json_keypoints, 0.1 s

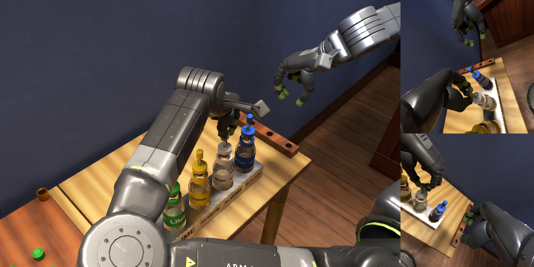R 403 -23 262, -1 0 -100, 98 22 -1, 27, tips 15 25 124, 23 68 125, 6 68 125, -10 41 66, -21 39 59. L 420 153 228, 3 -4 -100, -54 84 -5, 5, tips 15 -36 123, 23 -57 125, 5 -55 125, -10 -43 56, -22 -42 50. Base. Camera -27 530 775, 60 -41 -69, -56 -83 0
{"right": {"points": [403.3, -22.6, 382.1, 379.5, -28.2, 262.2, 425.7, -17.7, 261.9], "thumb": [15.1, 25.3, 124.5], "index": [23.4, 67.7, 125.2], "middle": [6.5, 67.7, 124.9], "ring": [-9.8, 40.6, 66.3], "little": [-21.4, 39.3, 59.3]}, "left": {"points": [417.2, 158.1, 347.8, 413.5, 163.8, 227.3, 427.0, 142.8, 228.5], "thumb": [14.9, -36.2, 123.5], "index": [23.4, -57.0, 125.1], "middle": [5.3, -55.5, 124.8], "ring": [-9.6, -42.9, 55.8], "little": [-22.1, -42.1, 50.5]}, "base": [0.0, 0.0, 0.000]}

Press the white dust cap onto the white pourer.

{"right": {"points": [403.1, -22.6, 382.1, 379.5, -28.1, 262.2, 425.5, -17.7, 261.9], "thumb": [15.3, 25.1, 124.4], "index": [23.4, 67.8, 125.2], "middle": [6.5, 67.8, 124.9], "ring": [-9.8, 40.6, 66.5], "little": [-20.8, 39.0, 59.5]}, "left": {"points": [417.7, 158.2, 342.6, 415.3, 161.9, 222.3, 426.2, 145.1, 223.2], "thumb": [14.0, -49.6, 118.6], "index": [21.7, -49.5, 122.6], "middle": [5.3, -48.8, 121.7], "ring": [-9.7, -43.1, 55.7], "little": [-21.8, -42.1, 50.4]}, "base": [0.1, 0.1, 0.000]}
